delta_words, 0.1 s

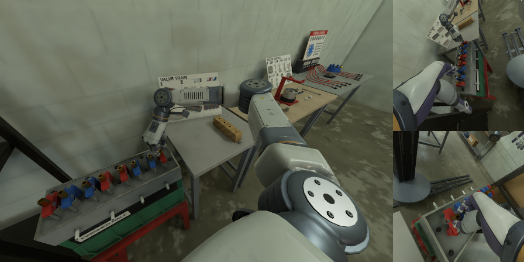R -155 429 371, 1 100 0, -46 1 -89, 4, tips 13 32 124, 16 58 125, 7 44 65, -10 41 58, -21 41 53. L -449 229 9, 0 100 1, -50 1 -87, 96, tips 15 12 123, 21 -106 124, 4 -106 125, -13 -107 122, -28 -104 102. Base. Head -40 40. Camera 550, 0 65 76, 100 0 0

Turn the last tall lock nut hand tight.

R right 1 cw 26 close 4t504515496i503484494m500500498r499501498l500500499 L right 0 tipaway 0 B500500500
